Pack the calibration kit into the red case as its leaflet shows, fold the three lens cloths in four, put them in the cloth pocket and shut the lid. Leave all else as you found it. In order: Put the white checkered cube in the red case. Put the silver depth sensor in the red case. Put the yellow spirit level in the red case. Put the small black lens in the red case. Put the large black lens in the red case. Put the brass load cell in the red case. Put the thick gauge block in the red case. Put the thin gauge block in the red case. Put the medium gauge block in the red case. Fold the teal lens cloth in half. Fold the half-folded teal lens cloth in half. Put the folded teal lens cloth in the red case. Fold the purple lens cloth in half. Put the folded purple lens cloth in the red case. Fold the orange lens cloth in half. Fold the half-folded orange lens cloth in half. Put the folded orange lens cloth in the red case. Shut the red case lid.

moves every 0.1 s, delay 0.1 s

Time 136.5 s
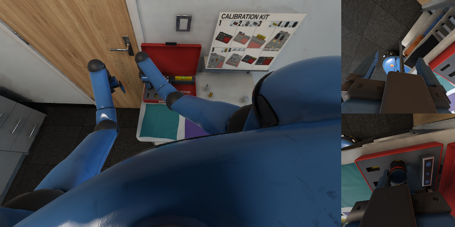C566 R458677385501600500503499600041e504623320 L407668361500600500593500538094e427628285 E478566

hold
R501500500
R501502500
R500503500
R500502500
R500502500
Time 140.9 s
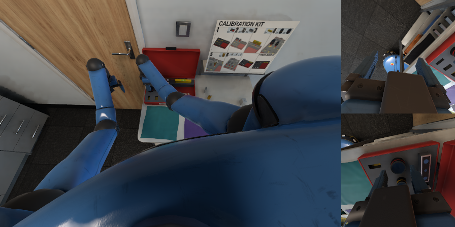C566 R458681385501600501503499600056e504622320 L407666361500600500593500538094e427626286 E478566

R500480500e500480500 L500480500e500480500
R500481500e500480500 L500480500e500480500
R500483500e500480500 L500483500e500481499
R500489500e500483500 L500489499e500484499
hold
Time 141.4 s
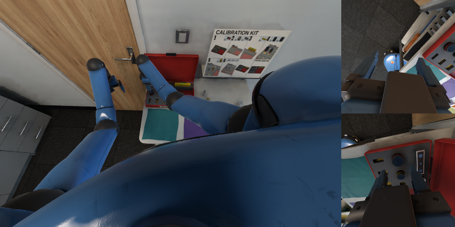C566 R458682386501600501503499600056e504622320 L407667361500600500593500538094e427627285 E478566

L500500500
R500500500
hold
hold
R506499498500501500488
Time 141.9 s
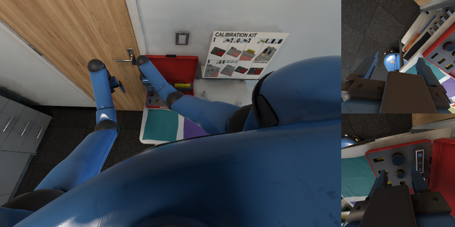C566 R458683385501600500503500600056e504623320 L407668361500600500593500538094e427628285 E478566

R513500497500502500500
R518501497500503500500
R521501497500504500500
R524502496500504500500
R528502496500504500500
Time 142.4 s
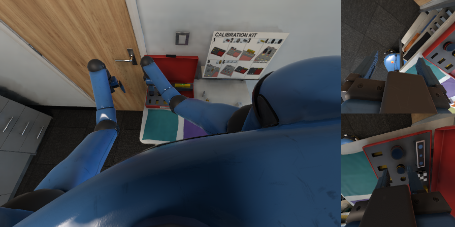C566 R467683384501600501509499600044e511630316 L407668361500600500593500538094e427628285 E478566

R533502495500505500500
R537502495500507500500
R540503494500507500500
R544503494500507500500
R546503493499508500500
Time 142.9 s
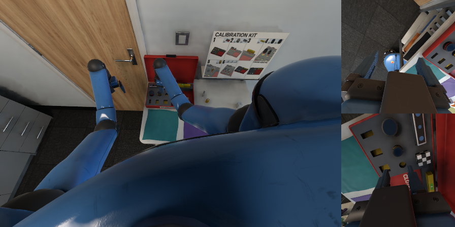C566 R487685381500600501520499598044e523638309 L407668361500600500593500538094e427628285 E478566

R547504493499509499500
R547504493500509499500
R547504494500509500500
R547504494500509500500
R547504494500509499500
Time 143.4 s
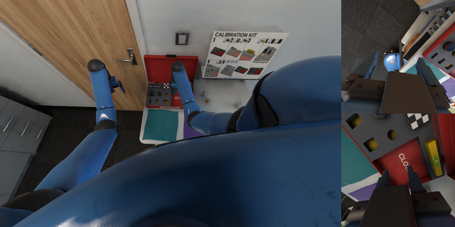C566 R513687378500600500536500593044e534644301 L407668361500600500593500538094e427628285 E478566

R547504494500509499500
R548504495500508500500
R548505495500507500500
R547505495500508499500
R547505496500508499500
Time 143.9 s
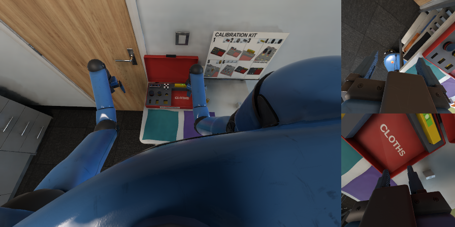C566 R539690375500600500550500586044e542646296 L407668361500600500593500538094e427628285 E478566

R547506497500508500500
R546507497500509500500
R544507498500509499500
R539510498500508499500
R533514498500507499500
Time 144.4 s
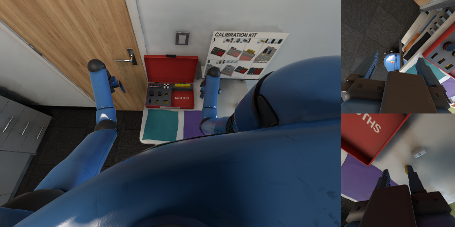C566 R564694373500600500564500577044e549646296 L407668361500600500593500538094e427628285 E478566

R523520499500505499500
R513525499
R505524499500500500500
R501521500
R499518500
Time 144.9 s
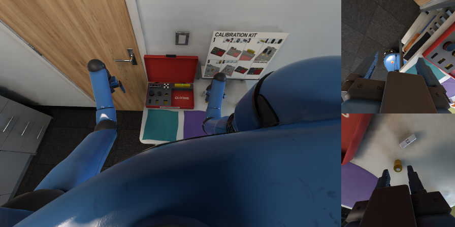C566 R573706373500600500568500573044e551646296 L407668361500600500593500538094e427628285 E478566

R499514500
R500507500
hold
hold
hold
R499502499500500500471
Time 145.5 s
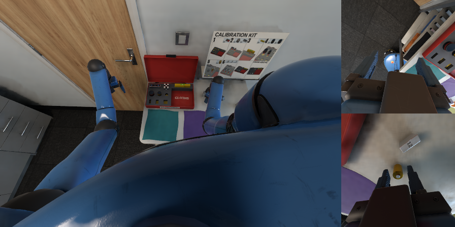C566 R573711373500600500568500573044e551646296 L407668361500600500593500538094e427628285 E478566

R499504499
hold
hold
hold
hold
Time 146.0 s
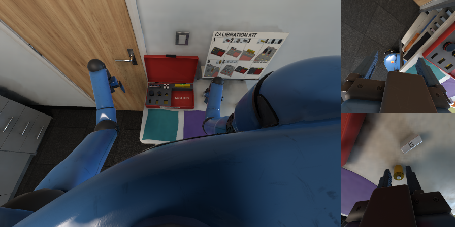C566 R573712373500600500568500573024e551646296 L407668361500600500593500538094e427628285 E478566

hold
R500493500
R500486500
R500481500
R499476500
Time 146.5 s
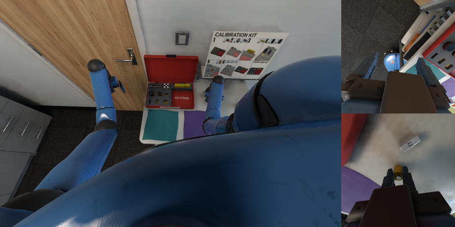C566 R573708373500600500568500573023e551646296 L407668361500600500593500538094e427628285 E478566

R495472500
R489471501500499500500
R478478503500495500500
R467486505500490500500
R458494506500488500500
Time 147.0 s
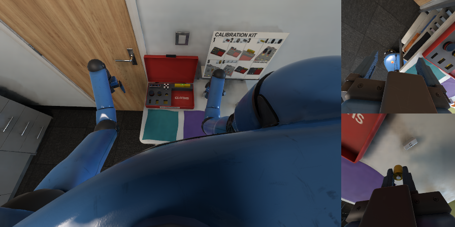C566 R567695373501600500566499575023e549646296 L407668361500600500593500538094e427628285 E478566

R454498506500488500500
R453499507500488501500
R453499507500488501500
R453499506500488501500
R453499506500488500500
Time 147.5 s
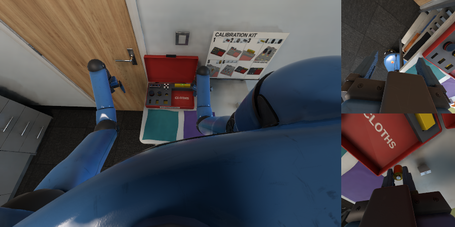C566 R543694377501600500546500589023e543646298 L407668361500600500593500538094e427628285 E478566

R452500506500488500500
R452500506500489501500
R453500506500489501500
R454499507500489500500
R455499506500489500500
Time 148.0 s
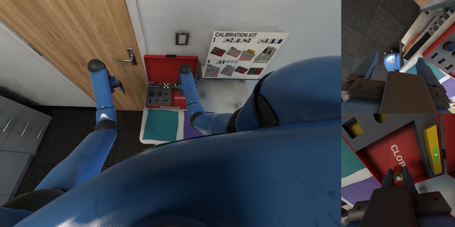C566 R514694381501600500523500597023e532642305 L407668361500600500593500538094e427628285 E478566

R456500505500490501500
R461500504500490501500
R467501504500491500500
R475505503500494500500
R483510502500497500500
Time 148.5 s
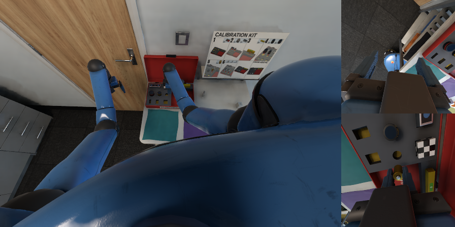C566 R492695384501600500505500600023e523637311 L407668361500600500593500538094e427628285 E478566

R492513501
R498512500
R500507500501500501500
hold
hold
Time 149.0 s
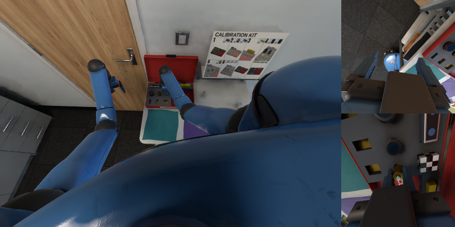C566 R489700384501600500504500600023e522636312 L407668361500600500593500538094e427628285 E478566

hold
hold
R500500499
R500501499
R501502499
R501503500
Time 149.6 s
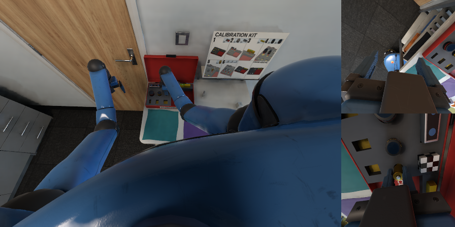C566 R489701384500600500504500600023e522637311 L407668361500600500593500538094e427628285 E478566

R500503500
R500502500
R500503500
R500505500
R500505500
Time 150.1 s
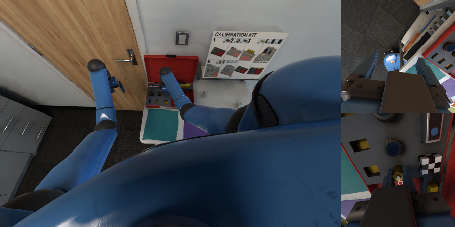C566 R489703384500600500504500600023e522636312 L407668361500600500593500538094e427628285 E478566

R500504499
R500503500
R500503500
R500502500
R500502499
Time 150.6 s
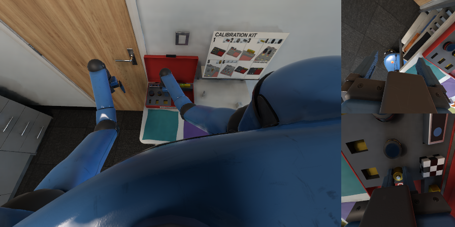C566 R489706384500600500504500600023e522636312 L407668361500600500593500538094e427628285 E478566

hold
R500501500
R500501500
R500501500
hold
hold
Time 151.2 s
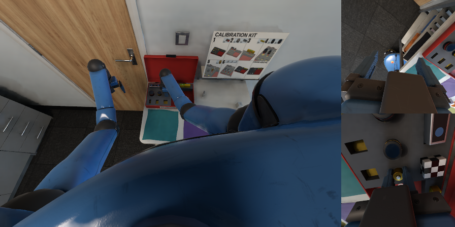C566 R489706384500600500504500600023e522636312 L407668361500600500593500538094e427628286 E478566

R500502500500500500515
hold
hold
hold
hold
hold
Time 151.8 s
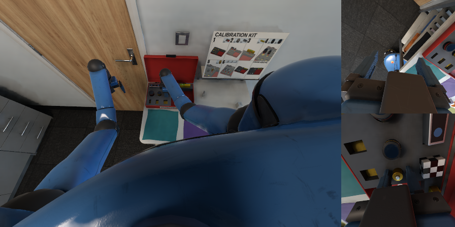C566 R489706385500600500504500600037e522636312 L407668361500600500593500538094e427628285 E478566

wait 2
R500496498500500500515
R500490498
R500484500
R501481499
R505479498
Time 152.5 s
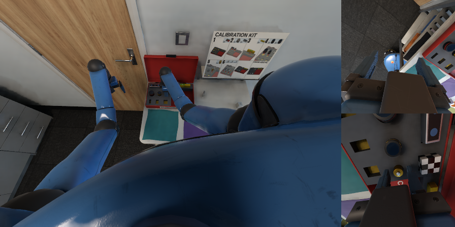C566 R489700384500600501504499600052e522637311 L407668361500600500593500538094e427628285 E478566

R510479498
R515484498499503499500
R520490497499507499500
R528496495500510500500
R535499494500511500500
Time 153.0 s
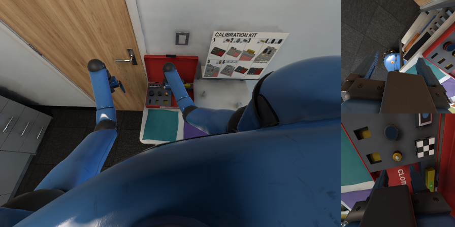C566 R499693382501600500513500599052e527640308 L407668361500600500593500538094e427628285 E478566

R540500493500512500500
R543500493500512500500
R546500492500513500500
R548500492500514500500
R549500492500514500500
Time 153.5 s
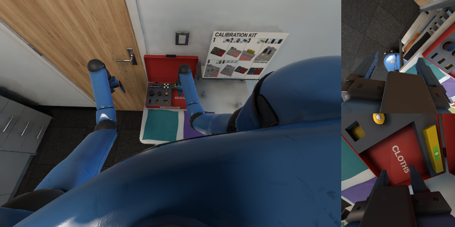C566 R523693378500600500537500593052e537645300 L407668361500600500593500538094e427628285 E478566

R549500492500514499500
R549500492500514499500
R549500492500514500500
R549500492500514500500
R549500492500514499500
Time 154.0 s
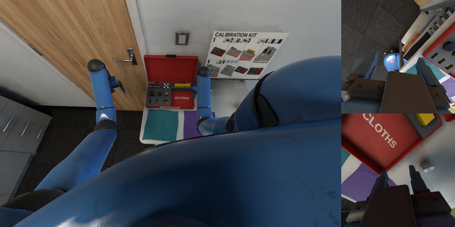C566 R550693374500600500560500580052e545647295 L407668361500600500593500538094e427628285 E478566

R548501493500514499500
R548501493500514500500
R549501493500514500500
R549501493500514499500
R549501493500514499500
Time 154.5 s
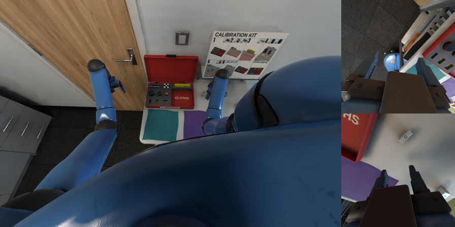C566 R575694371500600500578500563052e551646295 L407668361500600500593500538094e427628285 E478566

R549501493500513500500
R549502493500513500500
R549502493500514499500
R549502494500514499500
R548502494500514499500
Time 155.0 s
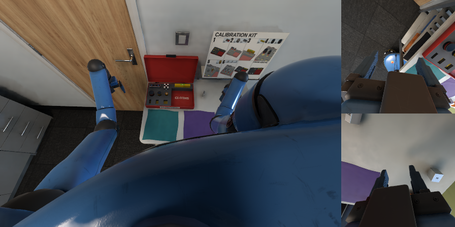C566 R602695367500600501592500540052e560644298 L407668361500600500593500538094e427628285 E478566

R546502494500513500500
R545502494500512500500
R542502494500512499500
R537502495500511499500
R530505496500509499500
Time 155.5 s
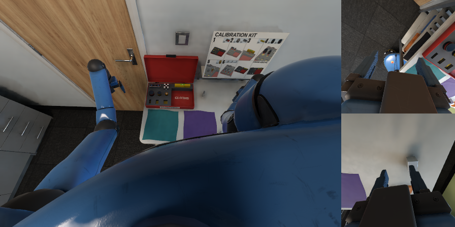C566 R628697363500600500599500515052e575637303 L407668361500600500593500538094e427628285 E478566

R523509497500507500500
R514516498500504500500
R506521499
R502522499
R501519500
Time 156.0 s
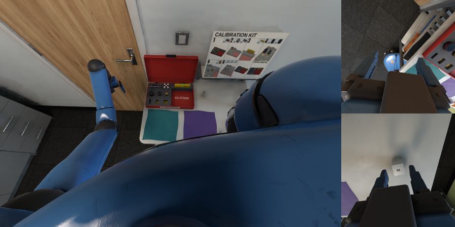C566 R636706362500600500600500508052e581633306 L407668361500600500593500538094e427628285 E478566

R500516500
R500513500
R500507500
hold
hold
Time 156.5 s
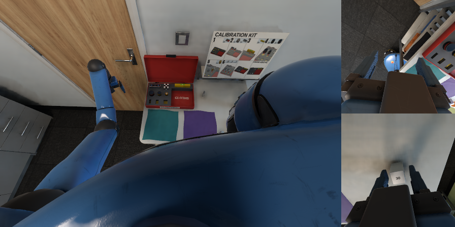C566 R636712363500600500600500508052e582631307 L407668361500600500593500538094e427628285 E478566

R499500500500500500469
hold
hold
hold
hold
R500499499
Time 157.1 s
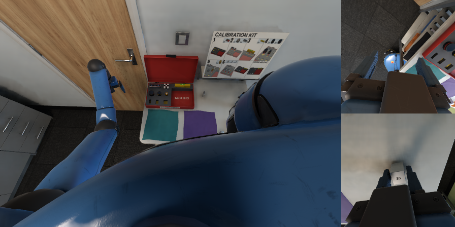C566 R636712363500600500600500508033e582632307 L407668361500600500593500538094e427628285 E478566

hold
hold
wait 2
R500494500
R500488500
R500483500
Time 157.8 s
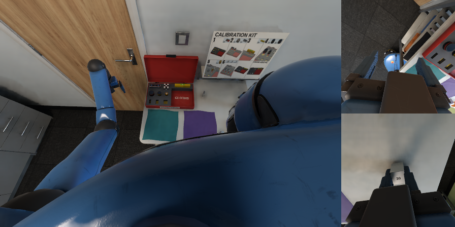C566 R635710362500600500600500508030e581632306 L407668361500600500593500538094e427628285 E478566

R500479500
R499476500
R497475500
R491476500
R483478500
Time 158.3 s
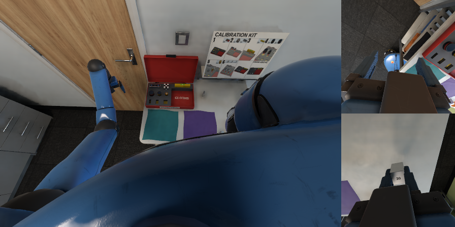C566 R634699363500600500600500508030e578635304 L407668361500600500593500538094e427628285 E478566

R473485500500501500500
R466493500
R461498500500501500500
R458499501500501500500
R455499501
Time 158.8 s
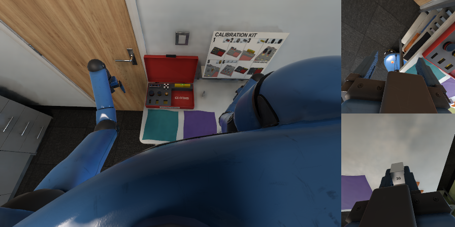C566 R617694363501600500600499507030e567642299 L407668361500600500593500538094e427628285 E478566

R454498501500501501500
R453499500
R452499501500501500500
R452499501500501500500
R453499501
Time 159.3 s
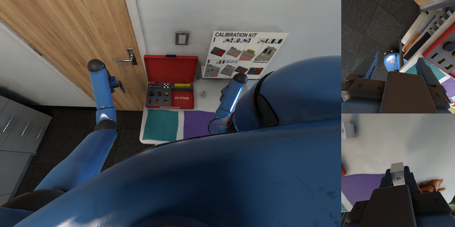C566 R591694363501600500600499505030e554647292 L407668361500600500593500538094e427628285 E478566

R453499500500501501500
R453499501500502501500
R453499501
R453499501500501500500
R453498501
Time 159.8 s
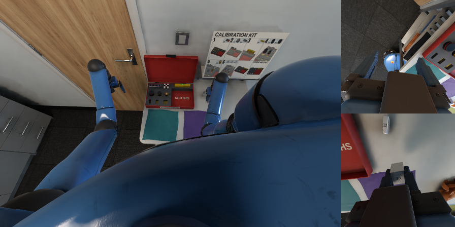C566 R565694364500600500600500502030e547649287 L407668361500600500593500538094e427628285 E478566

R453498501500501501500
R453499501500501501500
R453499502
R453499502500501500500
R452499502
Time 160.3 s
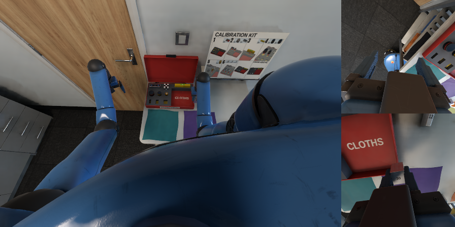C566 R542694365501600500600499501030e542649286 L407668361500600500593500538094e427628285 E478566

R453499502500501501500
R453499502
R455499501
R457499501501501500500
R460499501
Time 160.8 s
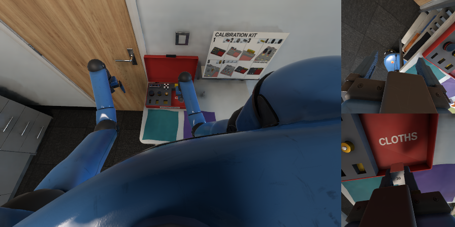C566 R513694365501600500600499499030e535648290 L407668361500600500593500538094e427628285 E478566

R463498502500501501500
R467498501
R469498501
R472500501500501500500
R476501501
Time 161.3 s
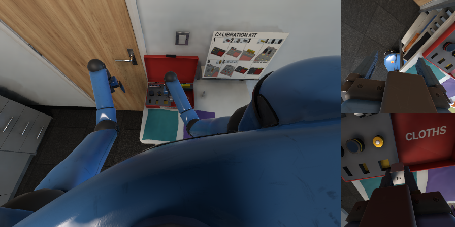C566 R494694366500600500600500498030e528645295 L407668361500600500593500538094e427628285 E478566

R482505500
R488509500
R494511500
R498510500
R500506499
